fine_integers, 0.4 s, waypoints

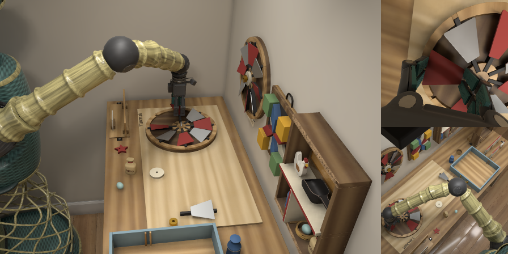R 811 24 70, 0 2 -100, -19 -98 -2, 80. Camera 303 -1478 1065, 29 77 -57, 94 -33 4
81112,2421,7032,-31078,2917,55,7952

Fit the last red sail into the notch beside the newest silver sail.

81214,2451,6112,-31072,3052,199,7467
